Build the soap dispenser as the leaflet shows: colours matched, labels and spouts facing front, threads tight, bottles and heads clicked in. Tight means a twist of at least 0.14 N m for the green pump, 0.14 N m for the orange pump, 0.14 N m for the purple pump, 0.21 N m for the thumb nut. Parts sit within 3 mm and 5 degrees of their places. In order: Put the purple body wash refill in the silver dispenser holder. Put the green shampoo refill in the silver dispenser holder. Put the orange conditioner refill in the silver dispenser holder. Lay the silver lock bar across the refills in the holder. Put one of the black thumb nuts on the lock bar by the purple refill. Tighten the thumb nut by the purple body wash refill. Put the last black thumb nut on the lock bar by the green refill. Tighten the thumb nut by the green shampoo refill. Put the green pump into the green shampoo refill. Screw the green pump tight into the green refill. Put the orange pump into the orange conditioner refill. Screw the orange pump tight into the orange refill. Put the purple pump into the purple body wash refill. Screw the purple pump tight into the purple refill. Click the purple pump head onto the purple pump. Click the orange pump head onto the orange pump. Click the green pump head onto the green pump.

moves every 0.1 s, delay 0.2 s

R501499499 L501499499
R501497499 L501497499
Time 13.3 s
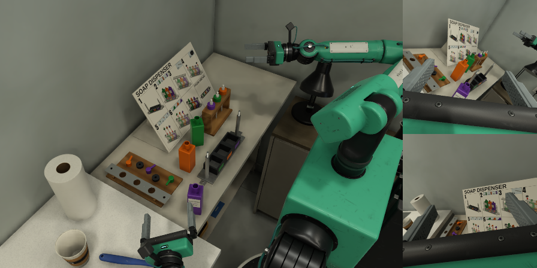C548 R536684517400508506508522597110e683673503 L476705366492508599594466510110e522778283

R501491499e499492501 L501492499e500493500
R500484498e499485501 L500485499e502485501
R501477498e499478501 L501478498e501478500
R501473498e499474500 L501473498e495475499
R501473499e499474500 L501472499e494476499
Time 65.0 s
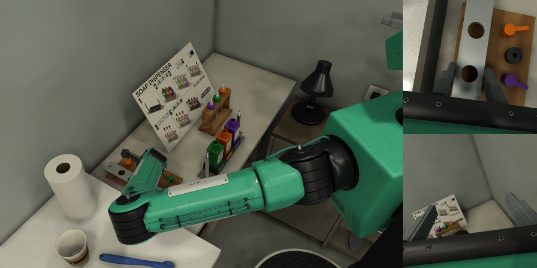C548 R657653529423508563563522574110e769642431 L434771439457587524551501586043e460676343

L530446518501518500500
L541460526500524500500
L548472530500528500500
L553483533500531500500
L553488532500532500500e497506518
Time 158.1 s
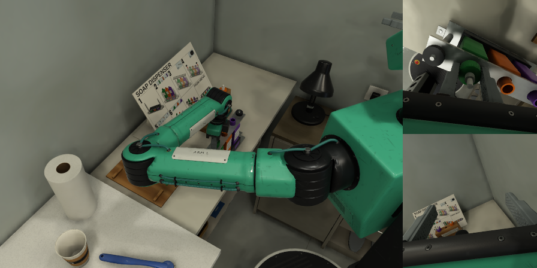C548 R658653529423508563563522574110e769642431 L510748462500600499546501589032e461677385

L500500498500561500500
L500500498500561500500e500493504
L500500498500561500500
L500500498500561500500
L500500498500560500500
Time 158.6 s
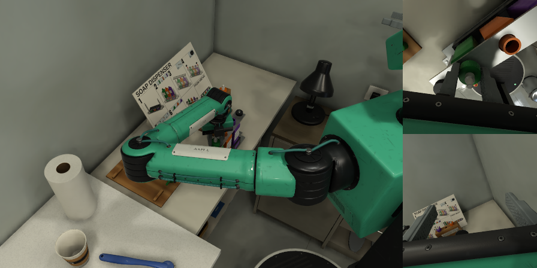C548 R658653529423508563563522574110e769643431 L510748462500600499600500500032e460674386

L499500498500560500500
L499500498500561501500e500494503
L499500498500561501500
L499500498500560500500
L499500498500560500500
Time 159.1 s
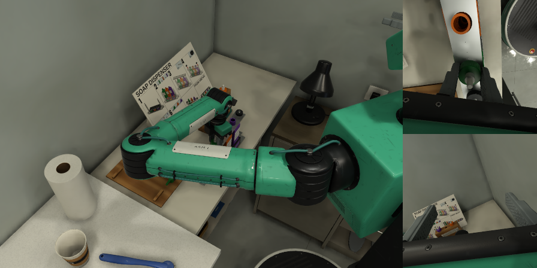C548 R658653529423508563563522574110e769642431 L510748462500600499546499411032e460672386

L499500498500561501500e500495503
L499500498500561500500
L499500499500560500500
L499500499500561500500e500494503
L499500499500561500500
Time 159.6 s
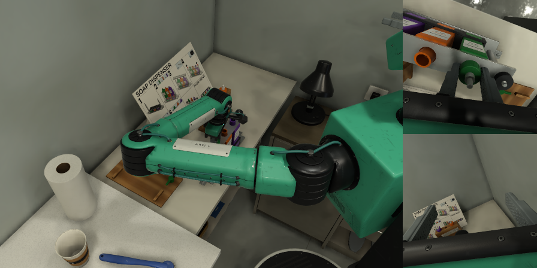C548 R658653529423508563563522574110e769642431 L510748462500600499443499418032e460670387

L499501499500561500500
L499501499501561500500e500496501
L499501499501561500500
L500501499500557500500
L500500499500536500500
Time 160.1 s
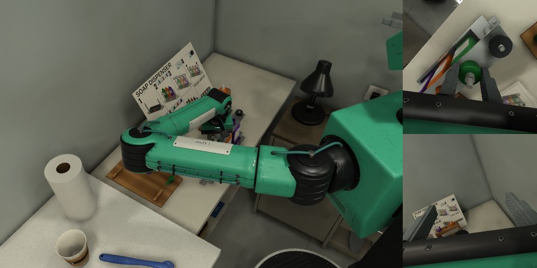C548 R658653529423508563563522574110e769642431 L510748462500600500401500513032e460667388

hold
L500500499500502500500
hold
L500500499500496500510
L500500499500475500500e500500501
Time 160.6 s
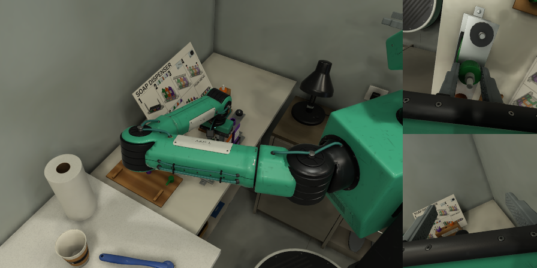C548 R658653529423508563563522574110e769642431 L510748462500600499410500544032e460667388

L500500499500453500500
L500499499500441500500
L500499498500439500500e500504499
L499499498501438500500
L499500499501439500500
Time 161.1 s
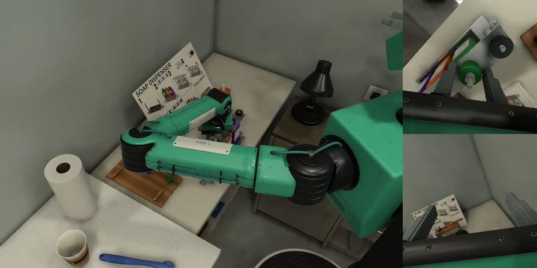C548 R658653529423508563563522574110e769642431 L510748462500600499405499468042e460669388

L500500499500439500500e500504500
L500499499500439500500
L500499499500438500500
L500499499501438500500
L500499499501439500500e500504499
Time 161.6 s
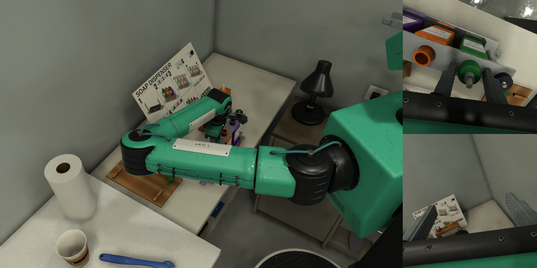C548 R658653529423508563563522574110e769642431 L510748462499600499487499401042e460671387

L500499499500439499500
L500500499500438499500
L500500499500438500500e501504501
L500499499500439500500
L500499499500439500500
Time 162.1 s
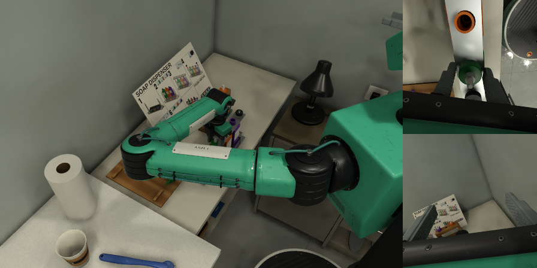C548 R658653529423508563563522574110e769642431 L510749462500600499583500444042e460674386

L500500498500438500500
L500499499501438500500e500503499
L500500499500438500500
L500499499500438500500
L500499499500439500500
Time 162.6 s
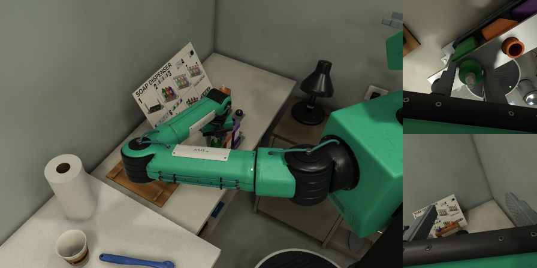C548 R658653529423508563563522574110e769643431 L510748462500600499587500550042e460676385

L500499499500447500486
L500500498500487500500e500499501
L500500498500531500500
L500500498500555500500
L500500498500560500493
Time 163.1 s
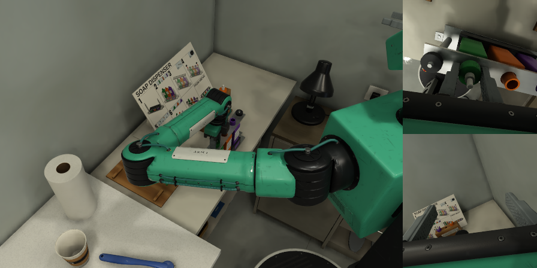C548 R658653529423508563563522574110e769642431 L510748462500600499557500582033e461677385

L500500498500560501504e500494504
L500500498500560500500
L500500498500560500500
L500500498500560501500
L499500498500560500500e500494503
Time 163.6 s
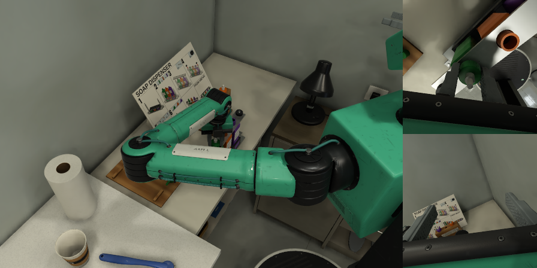C548 R658653529423508563563522574110e769642431 L510749462500600499599500489033e460675386

L499500498500560500500
L499500498500560501500
L499500498500560501500e500495503
L499500498500560500500
L499500498500558500500
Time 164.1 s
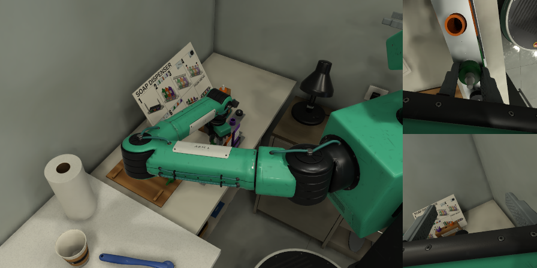C548 R658653529423508563563522574110e769643431 L510749462500600499537499407033e460672387

L499500498500548500500
L499500499500536500500e500494503
L499500499500521500500
hold
hold
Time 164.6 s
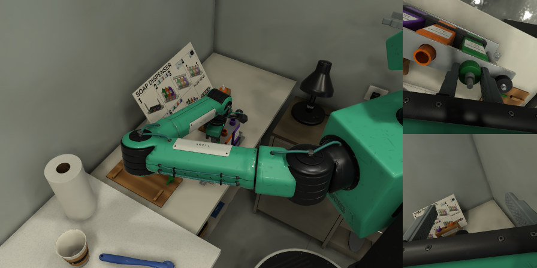C548 R658653529423508563563522574110e769642431 L510749462500600499464499407033e460670387

hold
L500500498501501500510
hold
L500500498500501500500
L500499499
hold
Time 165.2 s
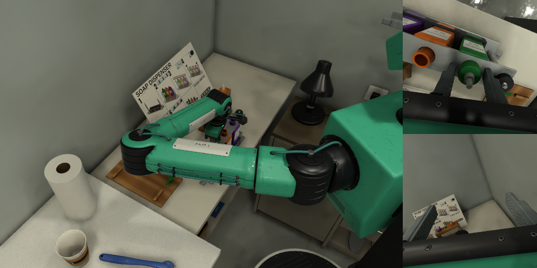C548 R658653529423508563563522574110e769643431 L510749462500600500463500407043e460670387

hold
hold
L500485499
L500470501500498500500
L501458512500489500500
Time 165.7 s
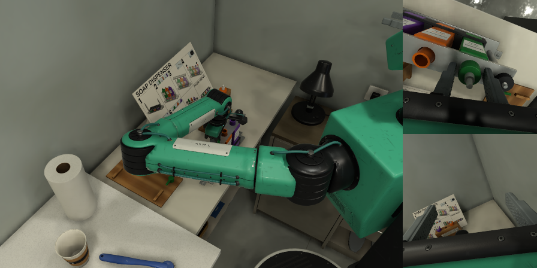C548 R658653529423508563563522574110e769643431 L510747462500600499463499407043e460669387

L504458525500477500503
L506472540500465500500
L506491550500456500500
L507502554500452500500e518502547
L507505554501451500503e522503548
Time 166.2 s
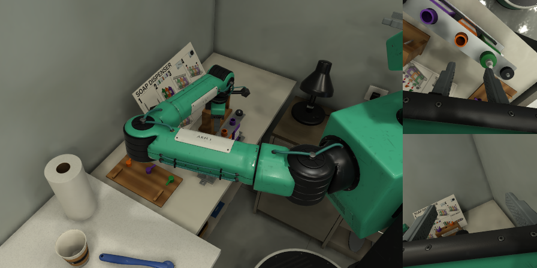C548 R658653529423508563563522574110e769642431 L512732478500600499509499400046e463665399

L507505554501451500500e524504546
L507505554501450500500
L507506554501450500500
L506506554501451501503
L506506555501451501500
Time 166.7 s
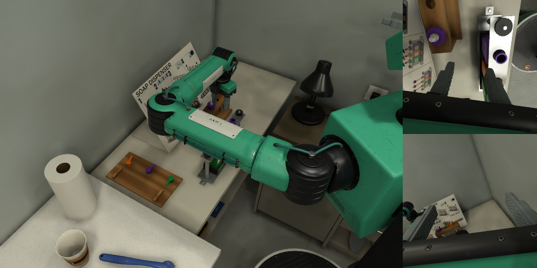C548 R658653529423508563563522574110e769642431 L516735507500600499583499445049e476668423

L506505555501451501500
L506505552501453500500
L506505548501456500500
L504504539501464501500
L502502527501475501503
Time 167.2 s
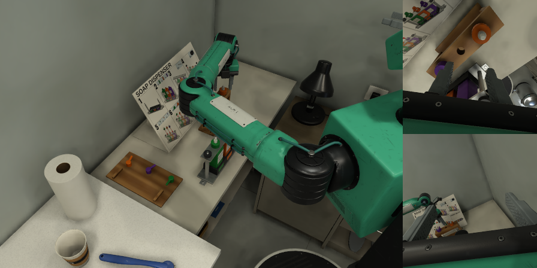C548 R658653529423508563563522574110e769642431 L520738534501600498596499527052e498671445

L500501513502487501500
hold
hold
hold
hold
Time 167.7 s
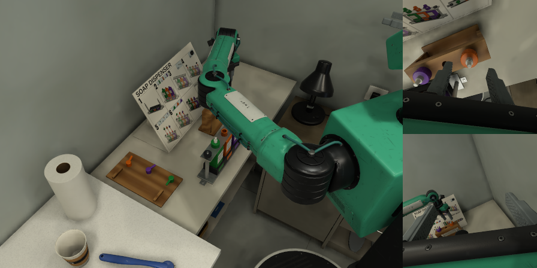C548 R658653529423508563563522574110e769642431 L521739542501600499587500548055e506672450

hold
L500510498
L499520498
L499526498
L499524499500499500500
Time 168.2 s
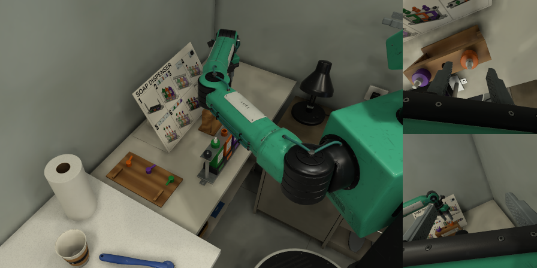C548 R658653529423508563563522574110e769642431 L521743542500600499588500548055e507674450

L500520498
L500515498
L500507498
hold
hold
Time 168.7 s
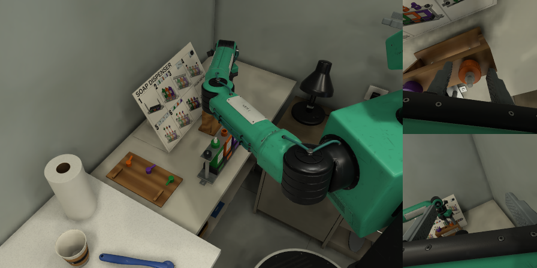C548 R658653529423508563563522574110e769642431 L521753542500600499587500549055e510679451

L499499498500500500460
L499499498500500500460
L500499498500500500460
L500499498500500500490
L500499498500500500490
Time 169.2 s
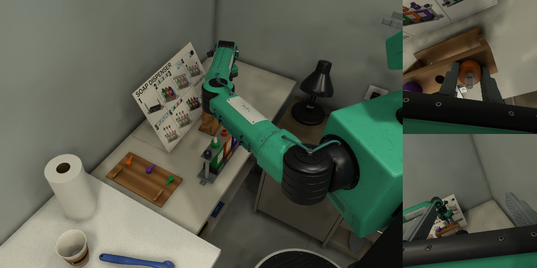C548 R658653529423508563563522574110e769642431 L521753542500600499587500549033e510679451

L500499498500500500490
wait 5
L499485499
L499470498
L499453498
L500444497
L500437498
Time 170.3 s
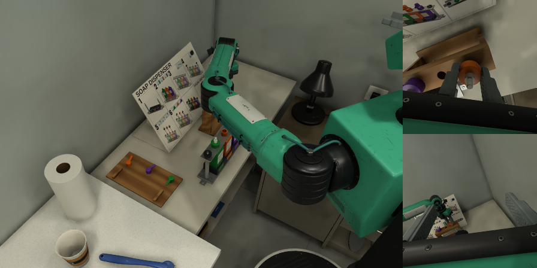C548 R658653529423508563563522574110e769642431 L520745542500600499587501549033e507674450

L500438494500499500500
L500446481500492500500
L499458465500484500500
L497476449500477499500
L497492439500474499500
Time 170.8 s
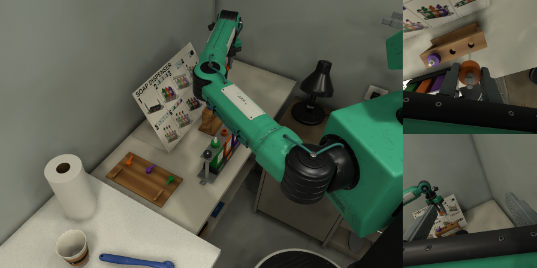C548 R658653529423508563563522574110e769642431 L521716538499600500583501555033e497659444

L497501435499472499500e458498458
L499503435499471499500
L500503436499471499500
L499504436499471499500
L498503438499471499500
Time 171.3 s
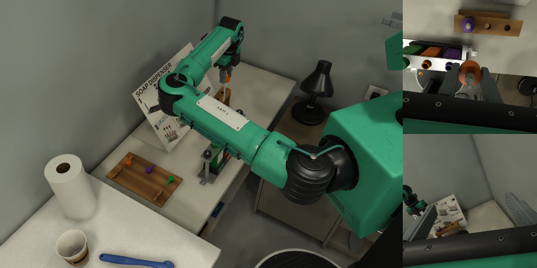C548 R658653529423508563563522574110e769643431 L520712507499600500548500587033e475658422

L498503441499473499500
L499503453499479500500
L499503467499486500500
L500502483499492500500
hold
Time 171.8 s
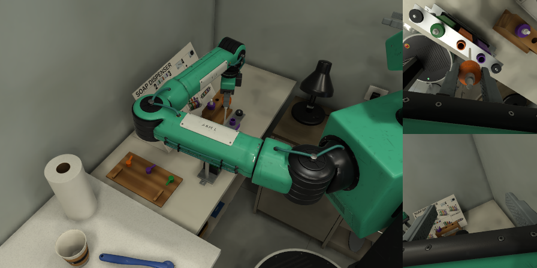C548 R658653529423507563563522574110e769643431 L519713480499600500506500600033e465659403

hold
hold
L500507498501500499500
L499515498
L499522498
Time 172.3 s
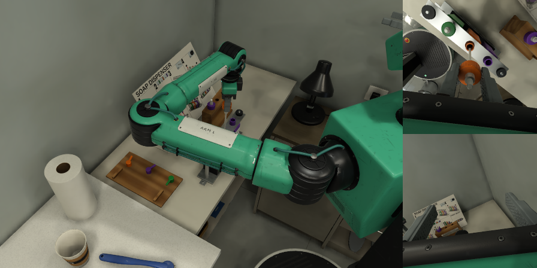C548 R658653529423508563563522574110e769643431 L519714477499600499502501600033e464659402

L499527499
L500536500e501513502
L500542499
L500543498
L500540498
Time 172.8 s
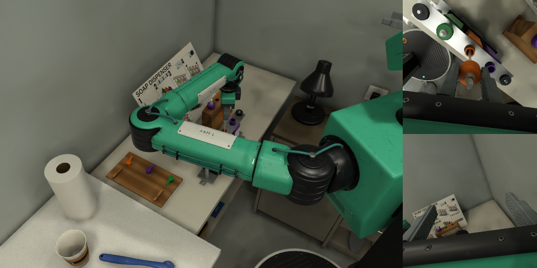C548 R658653529423508563563522574110e769642431 L519729477500600500501500600033e465666402

L500528499
L499516499
L499509499
L500508498
L500507498
